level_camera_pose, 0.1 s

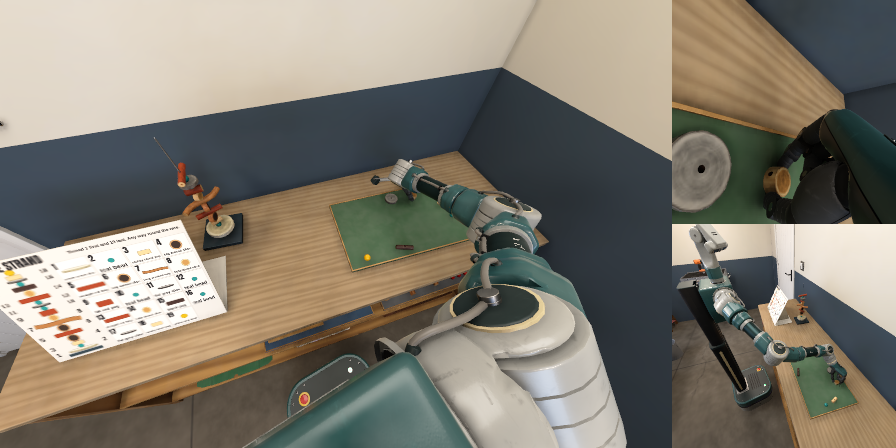R 302 664 608, 40 91 -12, 29 0 96, 13, tips 15 27 124, 15 67 125, 6 44 67, -10 41 60, -21 40 54. Base. Head -28 55. Camera 688, 0 82 57, 100 0 0
R576666402540591488529500596013t500500500i500500500m500500500r500500500l500500500 B500500500 E500500

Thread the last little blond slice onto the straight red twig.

R576666402540591488529500596010t500501499i500497500m500500501l500500501
